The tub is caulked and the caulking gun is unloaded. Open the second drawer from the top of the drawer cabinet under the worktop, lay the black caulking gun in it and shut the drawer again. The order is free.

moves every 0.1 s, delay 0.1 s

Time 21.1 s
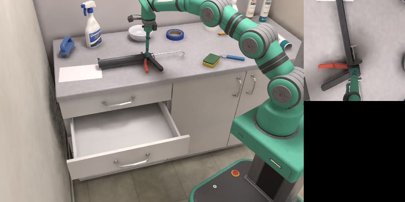C541 R497715592496599513472487595000e565619514

R501469495
R501474496
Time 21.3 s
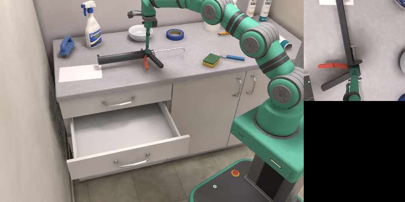C541 R498707590496599513472487595000e566616512

R500482498
R499491499
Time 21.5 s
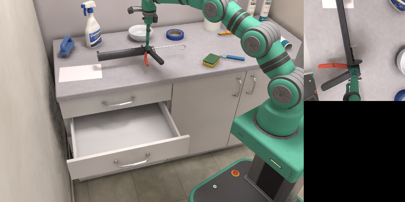C541 R498705590497599513472487595000e566614512

R499495500
hold
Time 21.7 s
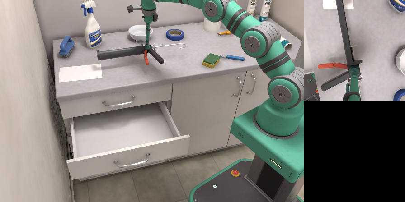C541 R498704590497599513472487595000e566614512

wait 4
R500499500
hold
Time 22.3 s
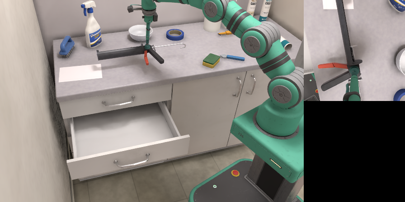C541 R498704590497599513472487595000e566614512

hold
hold
R496498490
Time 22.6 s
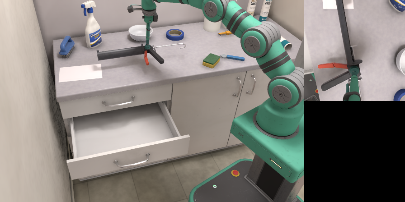C541 R498704590497599513472487595000e566614512

R492498478
R487497463
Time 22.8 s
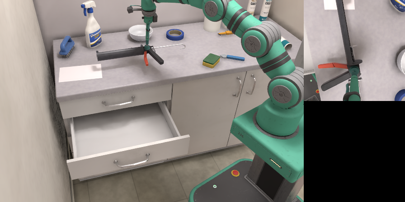C541 R496704584496599513472486595000e566611509

R484497454
R483497449
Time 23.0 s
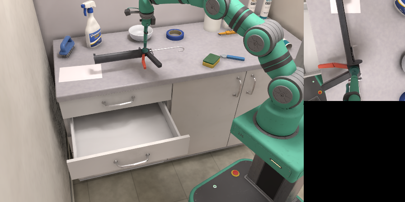C541 R493704576496599513472486595000e566606503

R483498447
R483498446
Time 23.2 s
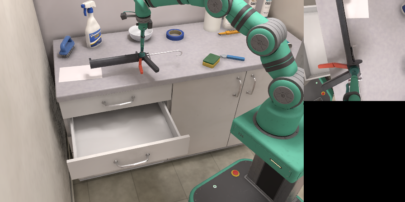C541 R489704564496599513472486595000e565602497

R482497446
R482497447
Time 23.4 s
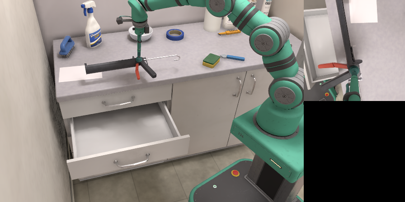C541 R485703550496599513472486595000e564599491

R482498447
R482500447
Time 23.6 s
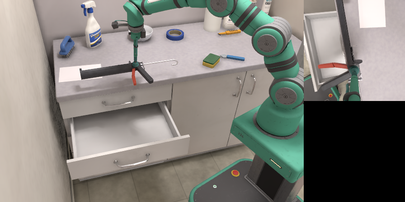C541 R482704541497599513472486595000e564597485

R483505448
R484517453
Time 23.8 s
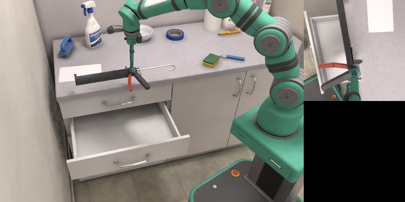C541 R478705530497599513472486595000e562596480

R486530461499501500500
R491542473
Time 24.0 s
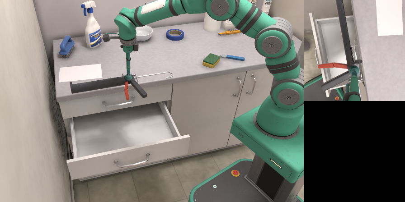C541 R475711521497599513473487595000e559598477

R495550485
R498553494
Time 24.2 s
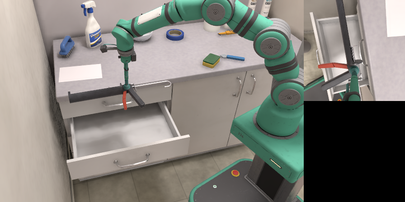C541 R474725517497599513473487595000e556602476

R499554499
R500554501
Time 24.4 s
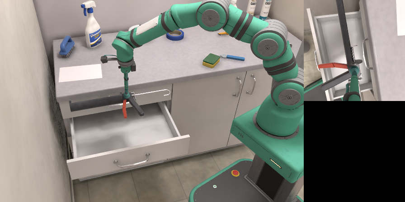C541 R474734516497599513473487595000e553608478

R500554501
R500553501
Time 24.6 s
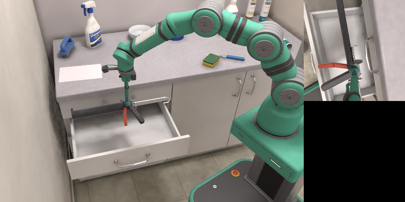C541 R474750516497599512473487595000e549615479

R500551501
R500545500
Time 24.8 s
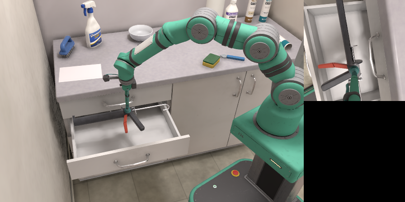C541 R474758517497599512473487595000e546622480

R500540500
R499537500
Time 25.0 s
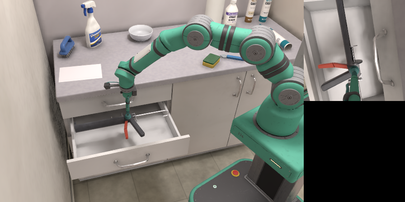C541 R474770516497599512473487595000e544628481

R500536500
R500532500
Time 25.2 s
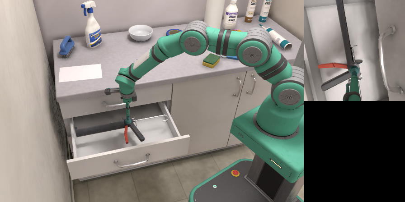C541 R474776516497599512473487595000e542634482

R500526500
R500518500
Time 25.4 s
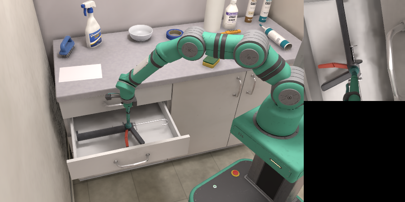C541 R474782517497599512473487595000e541639482

R500512500
R499508501
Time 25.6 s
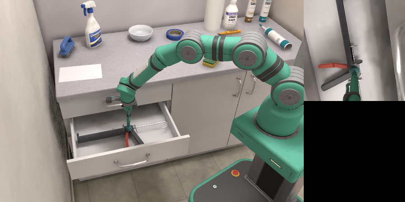C541 R474785517497599513473487595000e540642482

R500508500
R500504500
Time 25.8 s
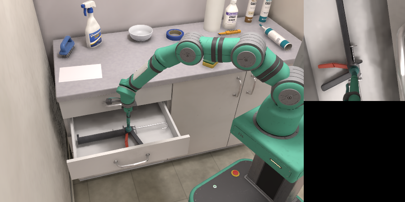C541 R474788517496599512473487595000e540644483

R500500500
hold
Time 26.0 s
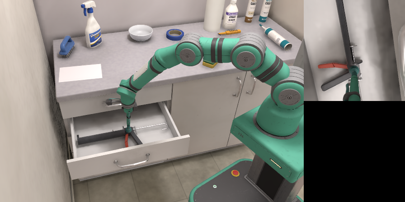C541 R474788517497599512473487595000e540644483

hold
R500501500500500500530
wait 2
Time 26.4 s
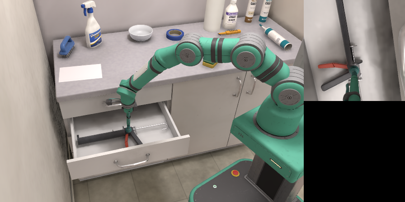C541 R474788517496599512473487595000e540644483

hold
hold
